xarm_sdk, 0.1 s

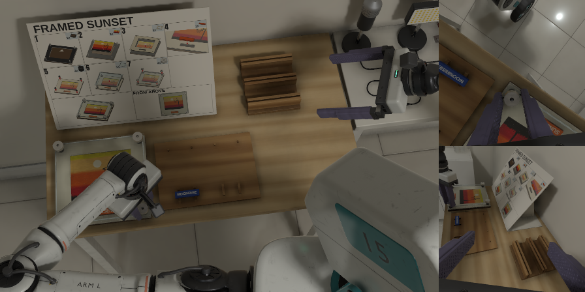R 531 -1 1066, 19 82 -54, 98 -22 0, 128. L 299 413 845, 0 0 -100, -81 59 0, 32. Base. Camera -64 210 2131, 38 2 -92, 5 -100 0
right.set_servo_cartesian([530.8, -1.1, 1065.9, 179.8, -57.0, 77.4])
right.set_gripper_position(847)
left.set_servo_cartesian([299.1, 412.9, 845.0, 179.7, 0.1, -126.2])
left.set_gripper_position(213)
base.move(0.0, 0.0, 0.0)

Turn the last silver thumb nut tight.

right.set_servo_cartesian([530.6, -1.3, 1066.0, 179.8, -57.1, 77.4])
left.set_servo_cartesian([299.0, 412.6, 845.0, 180.0, 0.3, -100.2])
